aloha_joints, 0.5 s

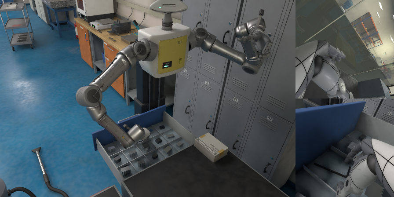R joints 32 72 -94 102 -64 43 87, 215 -302 13, -33 -9 -94, -26 97 1, 33, tips 14 20 128, 17 91 133, 7 47 80, -11 44 71. L joints 58 40 -14 129 59 -72 132, 600 40 696, 7 -100 -4, -94 -8 32, 104, tips 9 10 133, 25 -112 135, 7 -113 135, -11 -113 131. Torso joints 914. Camera 1145 -860 1042, -70 46 -55, 55 84 1
[1.011, 0.691, -0.242, 2.255, 1.024, -1.260, 2.304, 1.00, 0.009, 0.010, 0.133, 0.025, -0.112, 0.135, 0.007, -0.113, 0.135, -0.011, -0.113, 0.131, 0.564, 1.265, -1.648, 1.781, -1.119, 0.743, 1.512, 0.31, 0.014, 0.020, 0.128, 0.017, 0.091, 0.133, 0.007, 0.047, 0.080, -0.011, 0.044, 0.071, 0.914]

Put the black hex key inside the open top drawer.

[1.015, 0.691, -0.243, 2.253, 1.025, -1.262, 2.305, 1.00, 0.009, 0.010, 0.133, 0.025, -0.112, 0.135, 0.007, -0.113, 0.135, -0.011, -0.113, 0.131, 0.566, 1.278, -1.650, 1.793, -1.123, 0.740, 1.522, 0.60, 0.011, 0.002, 0.127, 0.012, 0.114, 0.129, 0.007, 0.047, 0.079, -0.011, 0.044, 0.071, 0.913]
